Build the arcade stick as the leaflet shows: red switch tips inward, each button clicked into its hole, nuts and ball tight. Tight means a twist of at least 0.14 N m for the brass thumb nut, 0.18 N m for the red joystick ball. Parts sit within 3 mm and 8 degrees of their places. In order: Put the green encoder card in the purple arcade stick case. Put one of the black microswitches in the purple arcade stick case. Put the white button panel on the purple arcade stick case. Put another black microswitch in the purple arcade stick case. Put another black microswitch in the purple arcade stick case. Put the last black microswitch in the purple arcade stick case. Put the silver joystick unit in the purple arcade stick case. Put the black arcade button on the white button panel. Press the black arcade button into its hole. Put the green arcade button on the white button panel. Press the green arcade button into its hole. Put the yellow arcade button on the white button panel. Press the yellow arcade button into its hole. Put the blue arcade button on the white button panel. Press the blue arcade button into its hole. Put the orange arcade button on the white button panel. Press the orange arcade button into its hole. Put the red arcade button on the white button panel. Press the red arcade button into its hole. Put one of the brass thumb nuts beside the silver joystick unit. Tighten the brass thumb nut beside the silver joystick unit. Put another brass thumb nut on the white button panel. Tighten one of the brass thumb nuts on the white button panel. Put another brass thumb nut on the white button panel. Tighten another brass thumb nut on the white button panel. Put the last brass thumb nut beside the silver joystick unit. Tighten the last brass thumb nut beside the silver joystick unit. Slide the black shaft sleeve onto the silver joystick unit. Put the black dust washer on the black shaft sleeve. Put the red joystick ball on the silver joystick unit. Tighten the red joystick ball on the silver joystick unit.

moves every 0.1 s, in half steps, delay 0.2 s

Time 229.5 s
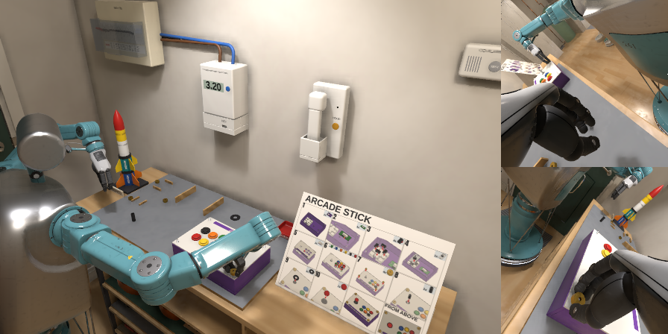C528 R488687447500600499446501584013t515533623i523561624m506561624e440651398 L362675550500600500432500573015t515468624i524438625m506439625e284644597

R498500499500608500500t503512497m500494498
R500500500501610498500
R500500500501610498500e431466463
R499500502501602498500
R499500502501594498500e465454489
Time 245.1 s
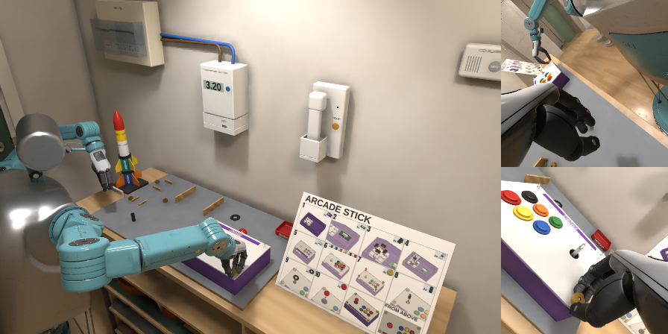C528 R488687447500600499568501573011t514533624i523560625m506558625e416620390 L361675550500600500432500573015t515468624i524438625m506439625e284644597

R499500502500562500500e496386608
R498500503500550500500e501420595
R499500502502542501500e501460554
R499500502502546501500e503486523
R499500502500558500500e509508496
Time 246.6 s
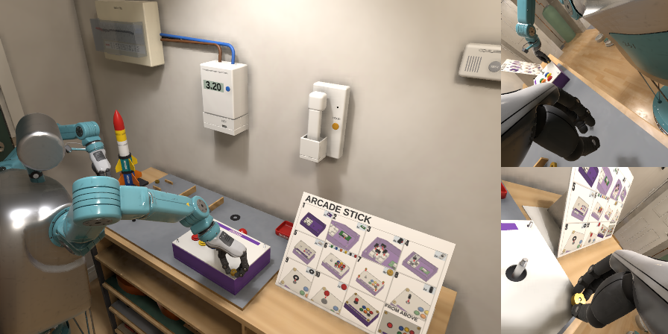C528 R488687447500600500595500469012t511532624i524559625m506561625e421602408 L361675550500600500432500573015t515468624i524438625m506439625e284644597

Rt500499500i500502500m500501500
Rt501498500i500502500m500502500
Rt501498500i500502500m500502500
Rt502496500i500505500m500505500
Rt502497501
Rt503498501
Ri500501501
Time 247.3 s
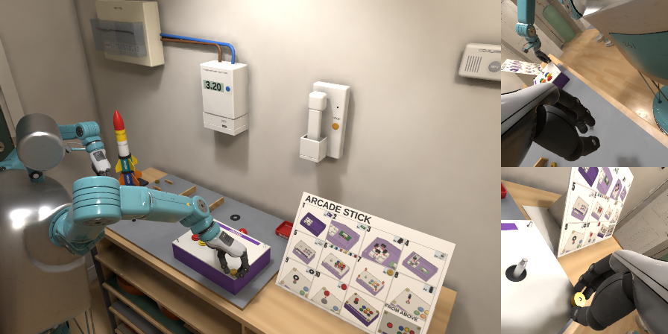C528 R488687447500600500595500469023t513527624i524565625m506566626e421602408 L361675550500600500432500573015t515468624i524438625m506439625e284644597

Re503506495
Re503510490
R501498498500486500500e496524470
R501500498500450500500e478548437
R500500500500422500500
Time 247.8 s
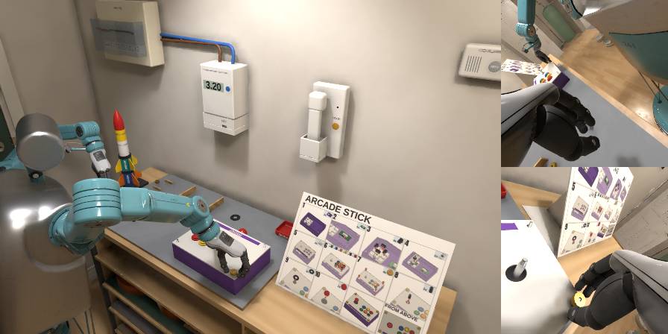C528 R488687447500600500595500470025t515527625i524566626m506567626e421605405 L361675550500600500432500573015t515468624i524438625m506439625e284644597

R499500502500418500500i500501500
R500500500500424500500e477528464
R501500498500426500500e490564448
R502500497500426500500e502602439
R501500498500422500500e514614451
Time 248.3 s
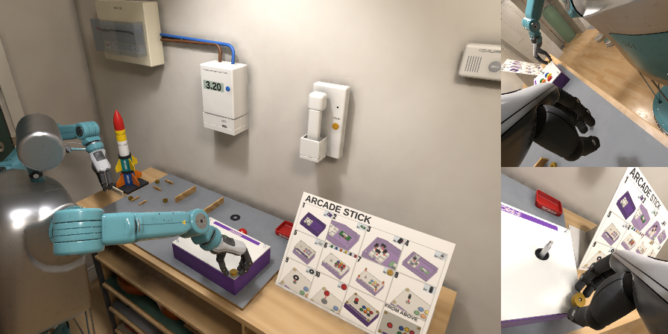C528 R488687447500600500594500535025t515527625i524567626m506567626e414616391 L361675550500600500432500573015t515468624i524438625m506439625e283644597

R499500502500416500500
R498500503498422499500
R499498502498454499500
R500500500500484500500
R500500500
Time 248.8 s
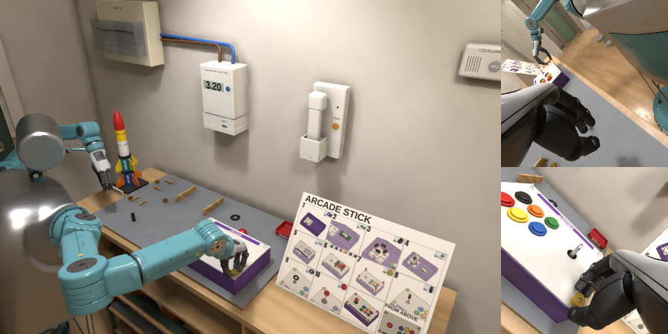C528 R488687447500600500551500586025t515527625i524567626m506567626e420638384 L361675550500600500432500573015t515468624i524438625m506439625e283644597

Rt501505500i500495500m500495500
Rt501506500i500494500m500494500
Rt500506500i500493500m500494500
Rt500501500i500493500m500494500
Ri500493499m500497499
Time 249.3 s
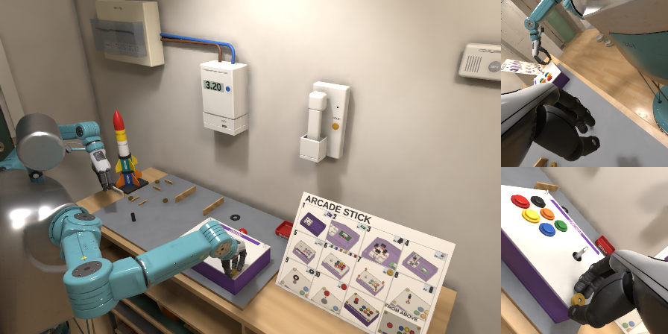C528 R488687447500600500548500588017t515530625i524562626m506563626e420638384 L361675550500600500432500573015t515468624i524438625m506439625e284644597

Rt501509497i499496498m500496498
Rt502521494i498493497m500493496
Rt503529488i497489495m500488494
R500498500500508500500t503529488i497488495m499487494
R502500501500528500500i497487495
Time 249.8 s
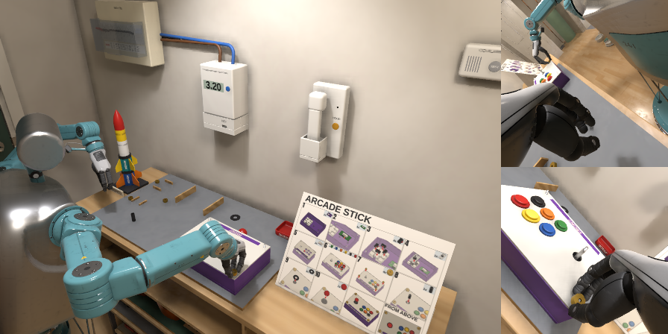C528 R488687447500600500548500588012t515532625i524559625m506560625e420638384 L361675550500600500432500573015t515468624i524438625m506439625e284644597

R502500501498548499500t502527489
R503498499498558499500e478452506
R503498499500558500500t505527489
R503498499501558498500
R503498499501560498500
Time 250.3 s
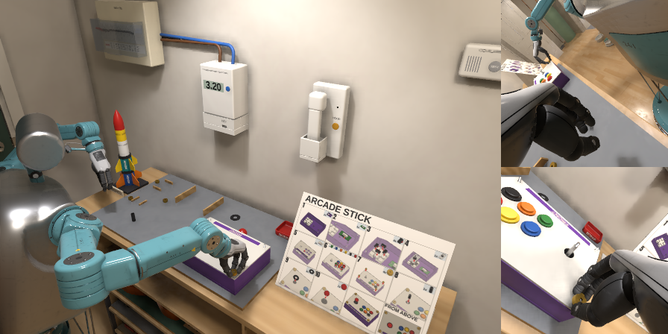C528 R487687447499600499575501566010t511533624i524558625m505560625e415628386 L361675550500600500432500573015t515468624i524438625m506439625e284644597

R503498499500560500500t510526490i497489496e504460521
R504498498498552499500t511525491
R504498498499530497500t512526489i497489495m500486493
Rt513527489
hold
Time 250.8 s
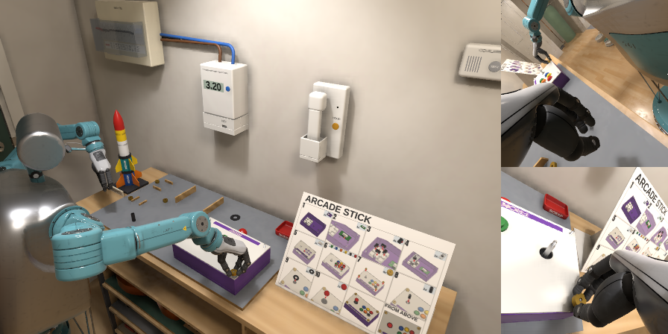C528 R488687447500600500598500522009t509534624i524557625m505560625e416619390 L361675550500600500432500573015t515468624i524438625m506439625e284644597

Rt514527489
Rt509518494i498492497m500491496
Rt502504499i499498499m500498499
Rt499499500i500501500m500501500
Rt500499500i500501500m500502500
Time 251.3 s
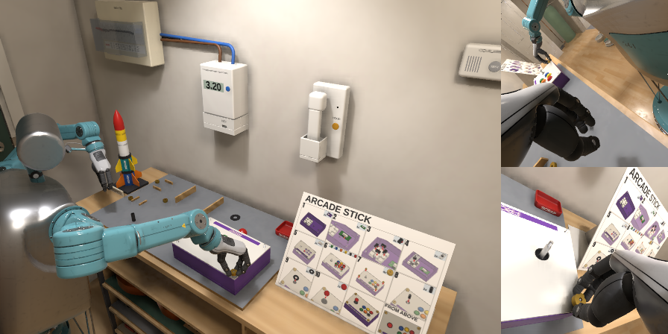C528 R488687447500600500598500521011t509533624i524558625m505560625e416619390 L361675550500600500432500573015t515468624i524438625m506439625e284644597

Rt500499500i500502500m500502500
Rt501499500i500502500m500503500
Rt502495500i500506500m500506500
Rt505495500i499507500m501504500
Rt505497500i499505500
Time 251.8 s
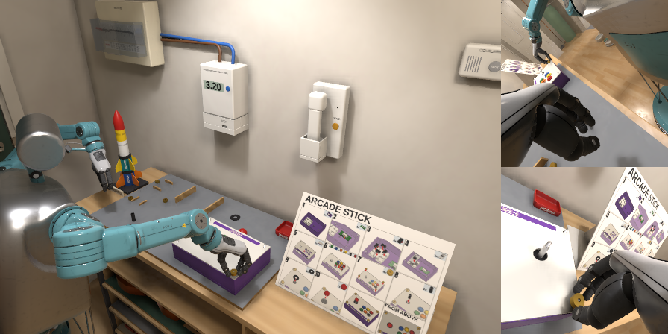C528 R488687447501600500598500521017t509530624i525561625m505563625e416619390 L361675550500600500432500573015t515468624i524438625m506439625e284644597

Rm501501500
R499494502
R499474502500498500500t501501500
R496458502499492502500
R492464509502478501500
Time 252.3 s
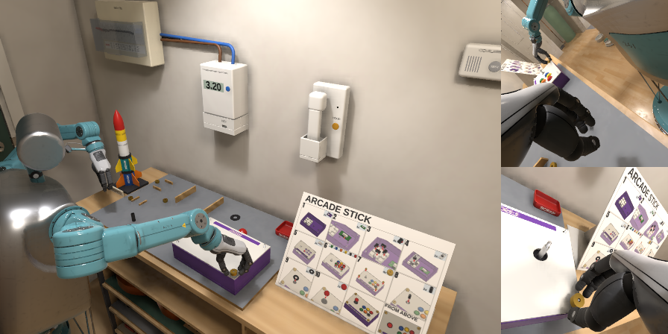C528 R488686447500600500598500521025t514526624i524567625m506567625e415618390 L361675550500600500432500573015t515468624i524438625m506439625e284644597

R490478517502466501500
R486488524500462500500
R481492533500460500500
R473496542500460500500
R470498548500462500500
